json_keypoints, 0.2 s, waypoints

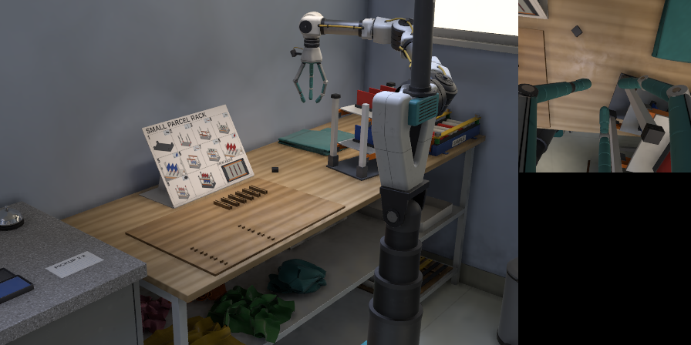R 644 -444 293, 0 0 -100, -44 -90 0, 45, tips 0 -29 199, 25 15 199, -25 14 199. Base. Camera -790 1626 945, 59 -72 -36, -77 -63 0
{"arm": {"points": [644.1, -444.0, 413.1, 658.0, -414.8, 293.1, 629.2, -473.1, 293.2], "thumb": [0.0, -28.7, 199.0], "index": [25.0, 14.6, 199.1], "middle": [-25.2, 14.3, 199.4]}, "base": [0.0, 0.0, 0.000]}

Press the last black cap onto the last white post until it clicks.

{"arm": {"points": [675.2, -410.8, 360.3, 693.4, -383.0, 240.5, 657.2, -436.9, 240.1], "thumb": [0.0, -28.8, 199.0], "index": [24.8, 14.6, 199.1], "middle": [-25.2, 14.1, 199.4]}, "base": [0.1, 0.0, 0.000]}
